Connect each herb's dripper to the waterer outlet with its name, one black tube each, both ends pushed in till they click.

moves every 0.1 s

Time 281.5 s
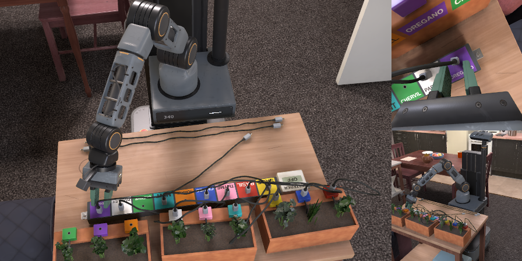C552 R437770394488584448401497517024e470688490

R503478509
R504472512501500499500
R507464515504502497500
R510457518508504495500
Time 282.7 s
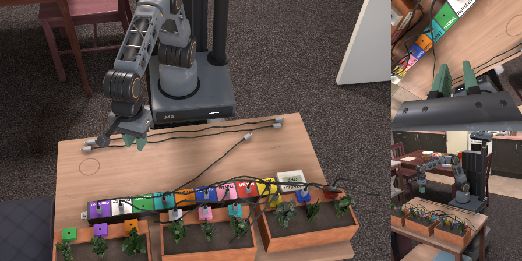C552 R466734419509599492409512540024e480679506

R549504523517507489500
R550506523517507490500
R549507522517507490500
R549508522517507489500
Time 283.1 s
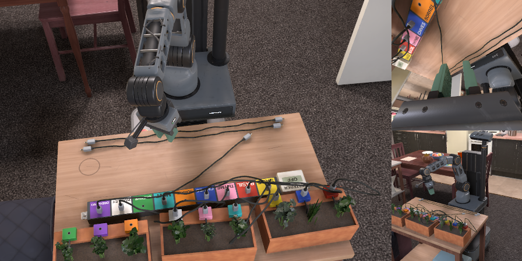C552 R486735429523596514415513552024e484678506

R548511522517507489500
R548512522517507489500
R548513522518507489500
R548515522517507489500
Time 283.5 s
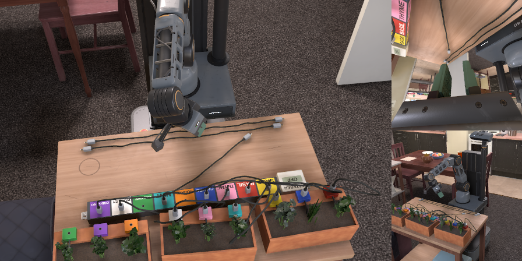C552 R506740438540586532423512563024e486679505

R547517522517507490500
R546518522517507490500
R546520522517507489500
R545524522517508489500
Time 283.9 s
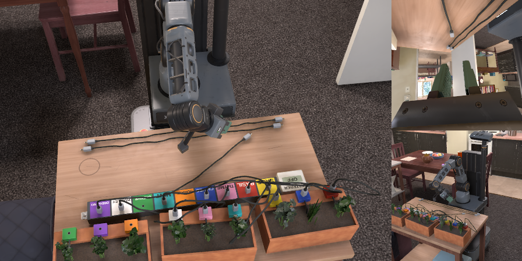C552 R525748447555570546431506572024e489680502

R542527521515507490500
R538530520513506492500
R532530518510504494500
R524529514506503496500
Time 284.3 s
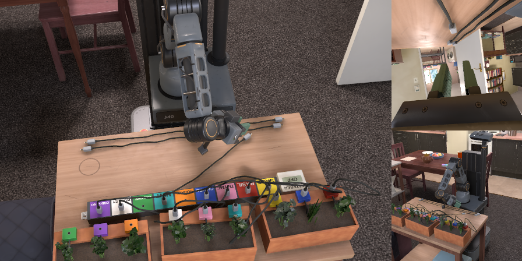C552 R539760455565556552437500578024e493682497

R517525510
R511520506
R506513504
hold
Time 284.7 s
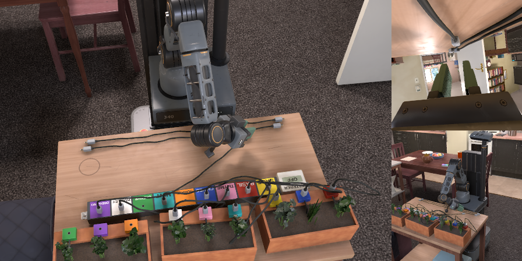C552 R543767457566554552438500578024e496684494

hold
hold
R500505501
R500509503
R500513503500499500500
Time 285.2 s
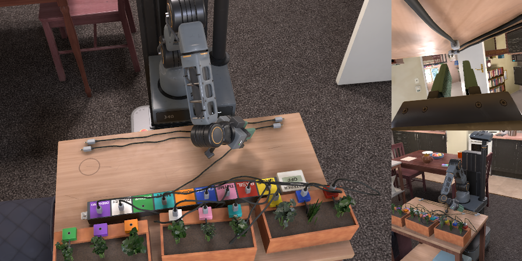C552 R543769458566554552438500578024e496685493

R500514503
R500514502500499500500
R500512502500499500500
R500509501
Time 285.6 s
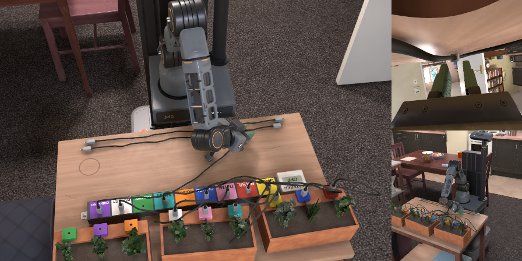C552 R543774459565554553437500577024e497687490

R500508500
R500507500
R500506500
R500504500
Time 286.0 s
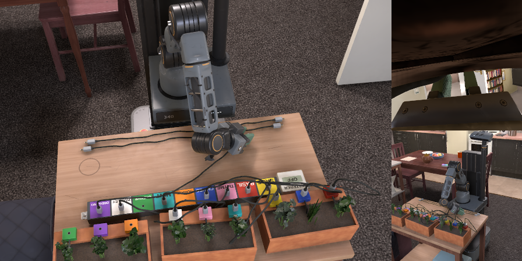C552 R543777459565554553436500577024e497688489

hold
R500503500500500500476
hold
hold
hold
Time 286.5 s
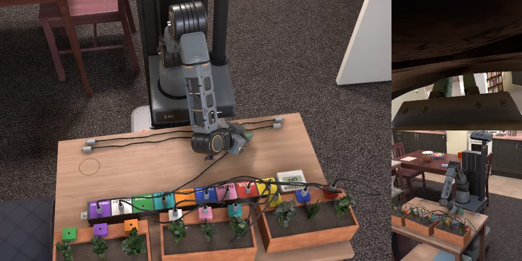C552 R543777459565554554436499577017e497688488

hold
hold
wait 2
R500496497
R497489495
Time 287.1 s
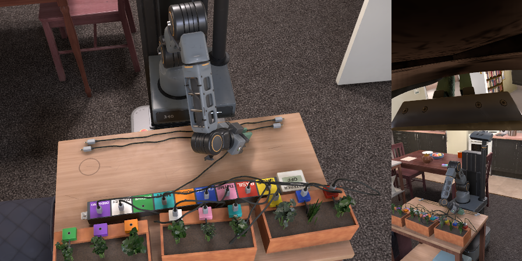C552 R543777459565554554436500577012e497688489

R493479494499500501500
R489472492498499501500
R485466488496498503500
R481462485493497504500
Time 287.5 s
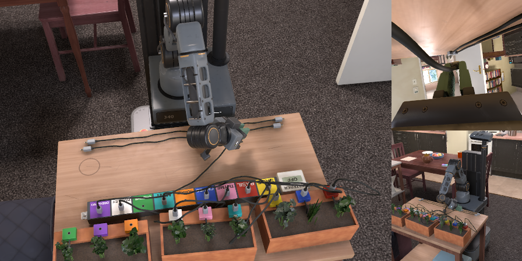C552 R539766455563557552435501576012e494684494

R477459482490496507500
R473459479487495508500
R470461476485494509500
R467464474485494510500
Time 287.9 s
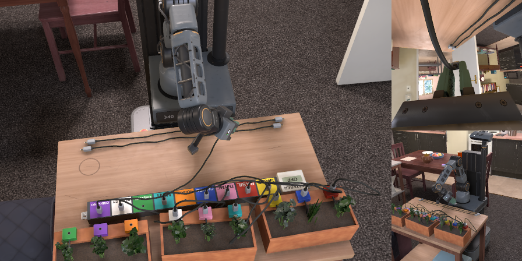C552 R528749447553572545430507571012e491680502

R465468473485494510500
R464471472485494510500
R463474471485494510500
R462476470485494510500
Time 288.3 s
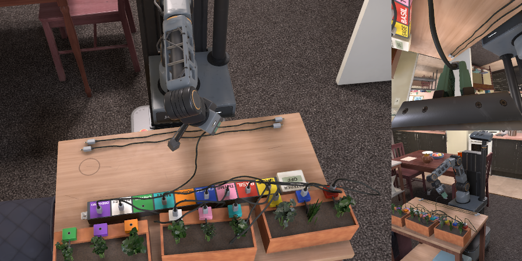C552 R515737436540586533424510564012e489680503

R461478470485494509500
R461480470484494509500
R460483469484495510500
R459485468484494510500
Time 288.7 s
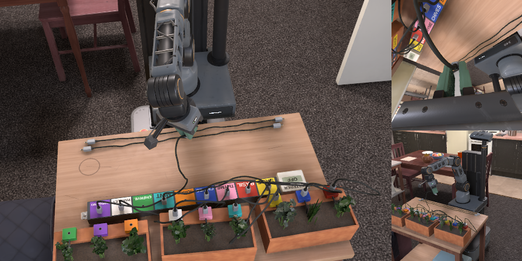C552 R498728424525595516417513555012e486680501

R459487467485494510500
R459489468485494510500
R458492467484494510500
R458495467484494510500
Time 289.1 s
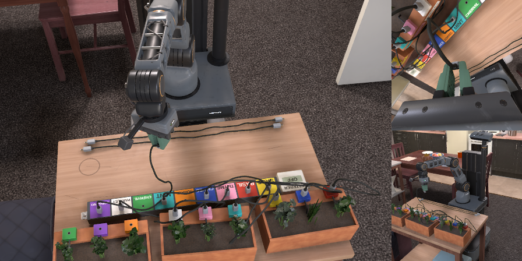C552 R481722411511599497411511545012e483683497

R457498466484494510500
R458500466484494510500
R458505465484494510500
R460510464484494510500
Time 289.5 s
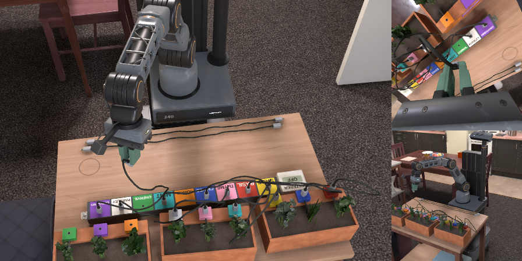C552 R461721396497596472406507534012e479685492

R463518464485494510500
R467524464485494509500
R474530466487495507500
R480532470491497505500
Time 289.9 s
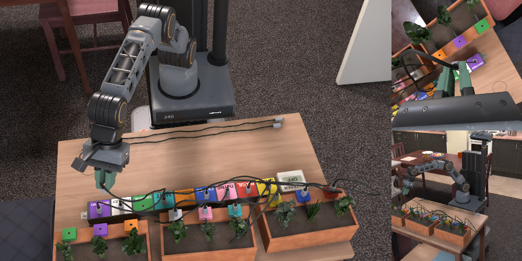C552 R447730382488588453403501526012e475689487

R487531476494498504500
R492528481
R496522487
R498516491
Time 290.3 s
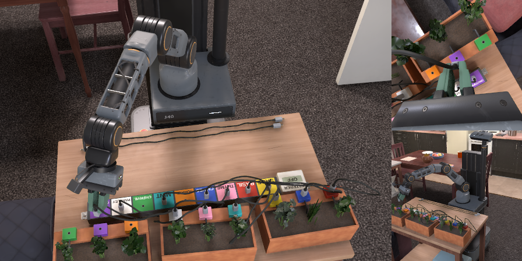C552 R442741374486585449403498524012e472695481

R499508496
R500503499
R500501500
hold
R501501499
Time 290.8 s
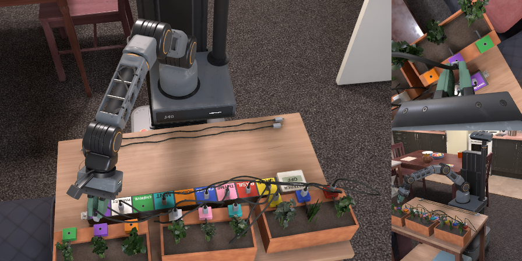C552 R442743372486585448403498524012e472696480

R501505498500501500500
R501511497500502500500
R501514497499502500500
R501513497499502500500
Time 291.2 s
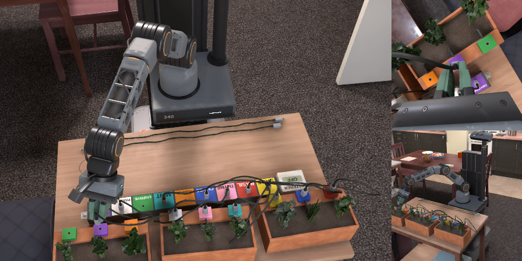C552 R443747371485584448403499526012e472697479

R501510498
R500509499
R500507500
R500505500
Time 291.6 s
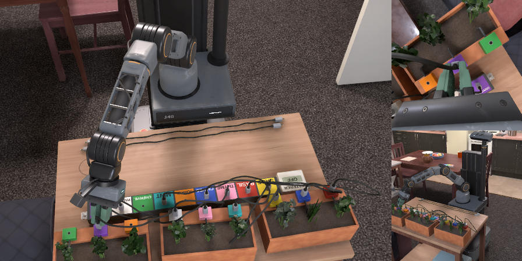C552 R443751371484584448404499527012e472697478

R500504500
R500505500
R500507500501500499500
R500509500502500499500
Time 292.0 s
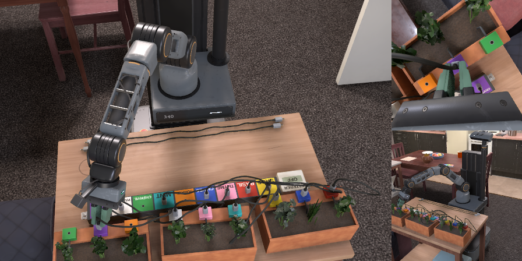C552 R443752371484584448404499527012e472697478

R500510500
R500510500503500500500
R500511500
R500512500503500499500
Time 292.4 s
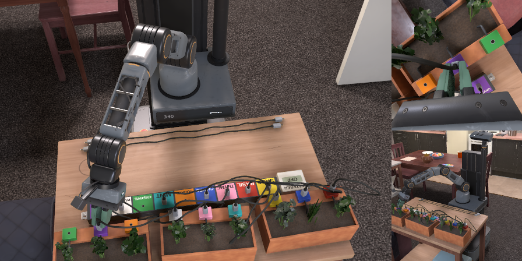C552 R443753371484585449404498527012e472698477

R500510500
hold
R500511500
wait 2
R500507500502500500500
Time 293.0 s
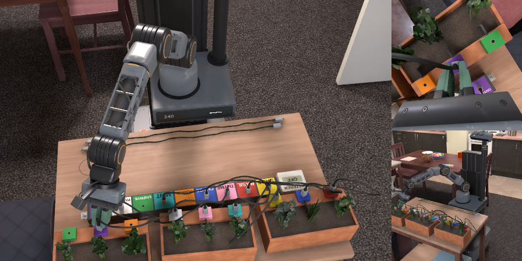C552 R443753371485584448404499527012e472698478

R501503500501500500500
R501501500
R501500500500500500500
hold
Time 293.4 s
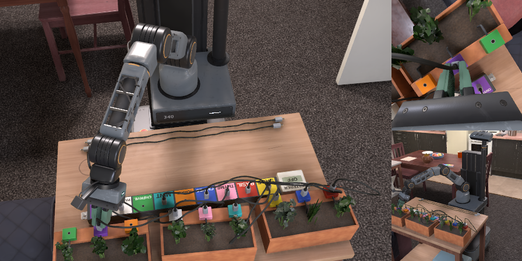C552 R443753371484584448404499527012e472698478

R500501500
hold
hold
R500501500500500499512
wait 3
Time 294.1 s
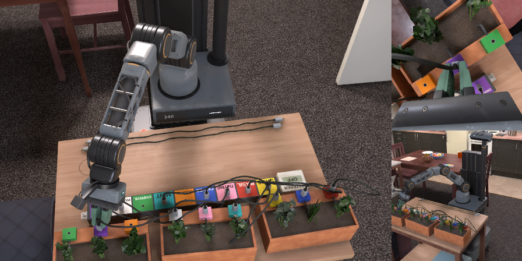C552 R443754371485584448404499527017e472698478

hold
hold
R501496502
R502489505
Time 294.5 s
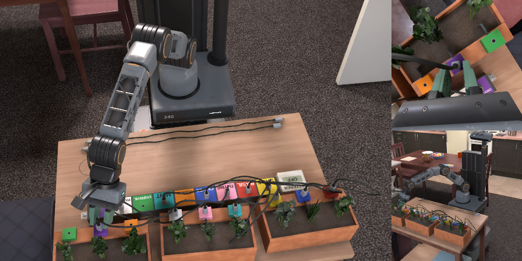C552 R443753371485584448404500527024e472697478

R503481510501499501500
R503474515502498502500
R504470519504496504500
R504467521507492506500
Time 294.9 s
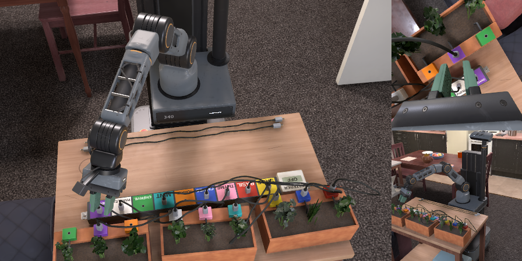C552 R444743377484585450403496524024e474692484

R504469521510489508500
R502472520512488509500
R501476519512488510500
R500478520512488510500
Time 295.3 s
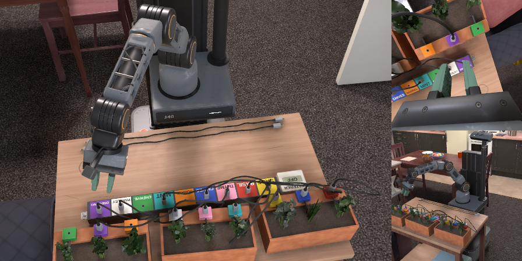C552 R445731385480590461402481506024e476689488

R500480522512488510500
R500481523511488510500
R498485525512487510500
R496488527512487509500
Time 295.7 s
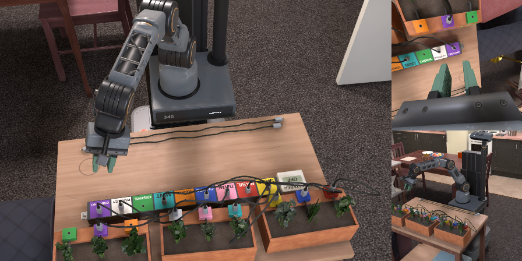C552 R445723395473592472407468484024e477686492

R494492527512488509500
R493496528512488510500
R493500528512488510500
R492503528511488510500
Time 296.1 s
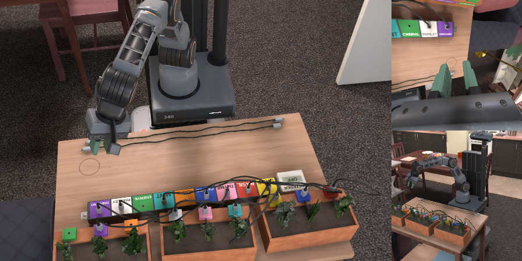C552 R443721407465592482416461462024e479682498

R491505528511488510500
R491507528512488510500
R492509528512488509494
R492511527512488509500
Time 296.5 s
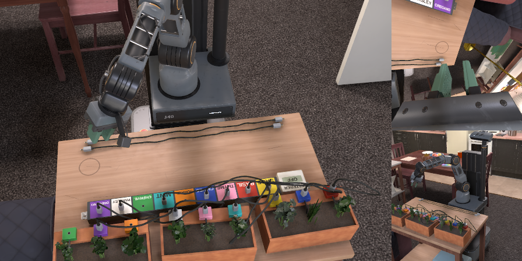C552 R439724418455589490431458441024e481679506

R492512527512488510500
R492514526512487510500
R493515526511487510500
R493516525511488510500
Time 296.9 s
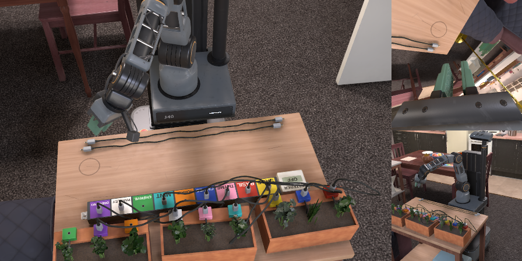C552 R436730430444583495450461423018e483676514

R493517524511488510500
R493519524512488510500
R493519524512488509500
R493520523512488509500
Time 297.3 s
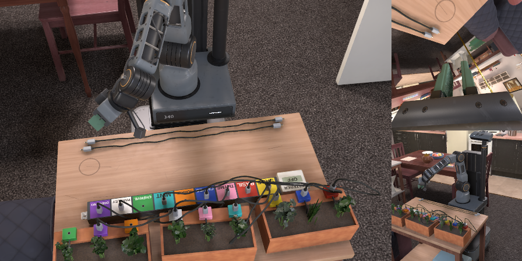C552 R433737440434575497469469410018e484675520

R493521522511488510500
R493522521511488510500
R492523520512488510500
R491524519512488510500
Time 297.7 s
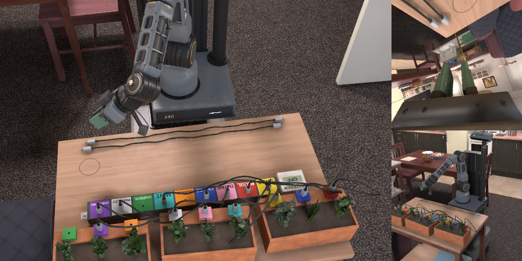C552 R430747449424565496490482402018e485674524

R490527517511488509500
R489530516511488509500
R488531514509490508500
R489530510506494505500
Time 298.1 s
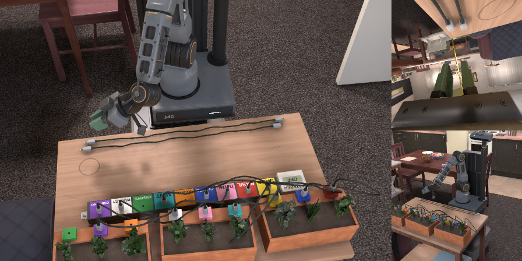C552 R426757455418557493506496400018e484675521

R490526505503497502500
R492520502
R495512501
R498505500
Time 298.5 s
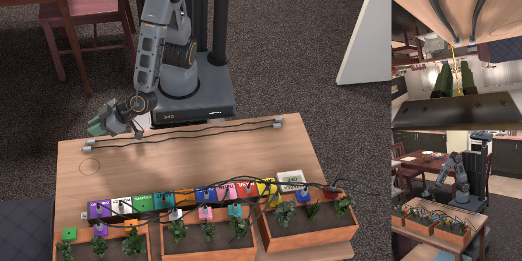C552 R422767457417555491511500401018e481676515

hold
hold
hold
R498505497500498500506
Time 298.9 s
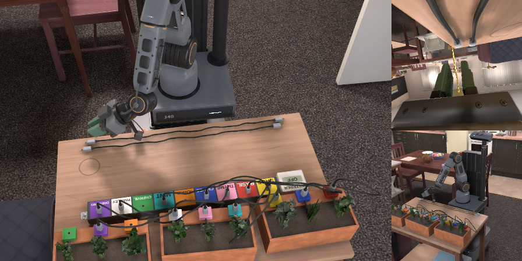C552 R422768457417555491511500401018e481676514

R496511495500497501500
R496516494500496501500
R497517495500496500500
R499515497
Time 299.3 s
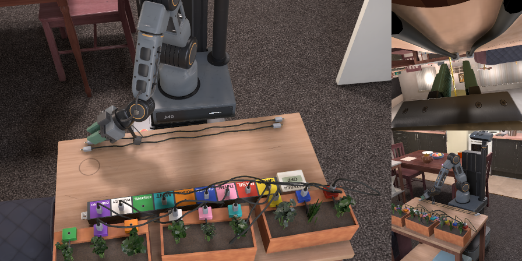C552 R420774455417554487516500401024e479678509

R499511499
R500508500
R500507500
hold
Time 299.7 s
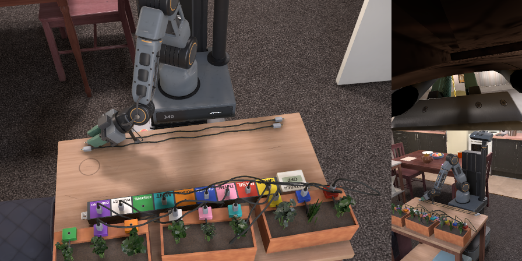C552 R420777455417554487516500401024e477679506

R500502499
R500502500500500500476
hold
hold
hold
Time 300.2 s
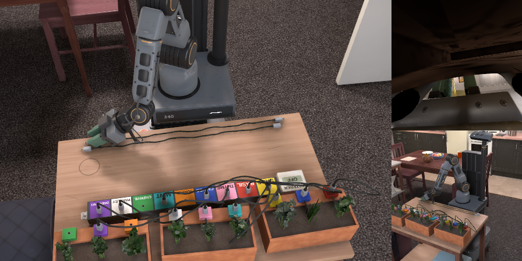C552 R420777455417554487516500401018e477679505

hold
hold
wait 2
R502496499
R505488499
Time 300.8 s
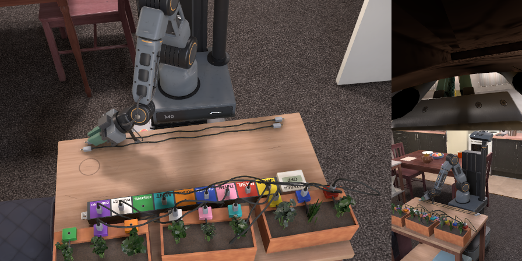C552 R420777455417554487516500401012e478679506

R508478500498501498500
R510472500497503497500
R512469498494507493500
R513468496492510490500
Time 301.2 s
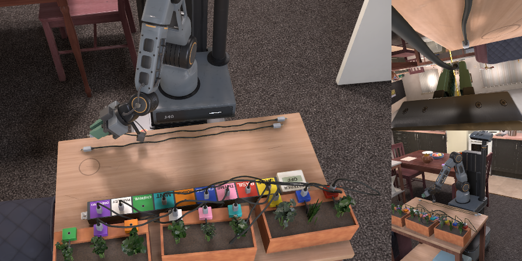C552 R425766454419558488511495401012e482676516

R514470495491511488500
R513473494490512488500
R513475492490512488500
R513476490490512488500
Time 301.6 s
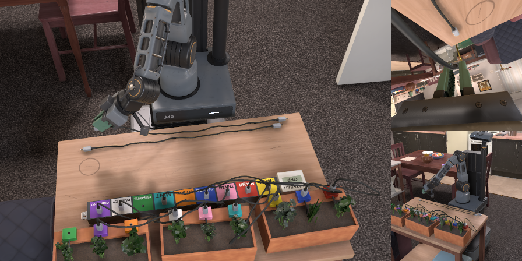C552 R430754452428569492492480402012e485674525

R514478488490512488500
R514479486490512488500
R515482484490511488500
R515484482490512488500
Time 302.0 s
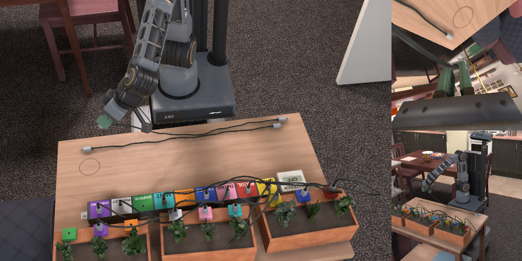C552 R436745446440579492472470409012e486674526

R515486481491512488500
R515487480490512488500
R516488479490511488500
R516489479490511488500
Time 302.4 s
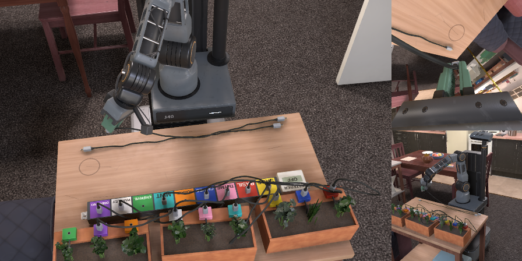C552 R443740438452587490451464420012e485675523

R516490479490512488500
R516491480490512488500
R516492480490512488500
R516493479490512488500
